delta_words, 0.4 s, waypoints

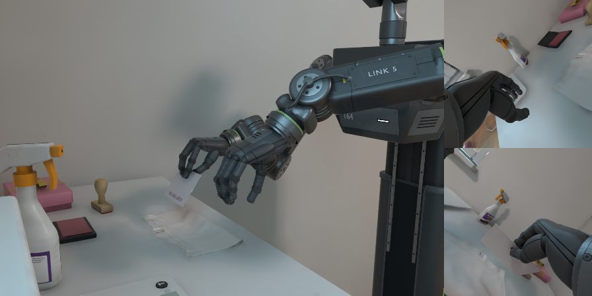R -74 230 899, -55 77 -32, -66 -64 -40, 0, tips 13 33 104, 18 43 106, 3 42 105, -10 40 102, -23 40 92. L 29 205 664, -13 99 -4, 94 14 30, 30, tips 13 -18 104, 18 -60 106, 3 -61 105, -11 -61 102, -23 -63 92. Camera 1196, 0 19 98, 100 0 0

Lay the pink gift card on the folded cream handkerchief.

R right 24 down 49 near 55 tipnear 7 ccw 1 tipleft 12t501507497i499495498m500500500r500499500l500501500 L right 0 open 1t500500500i500500500m500500500r500500500l500500500
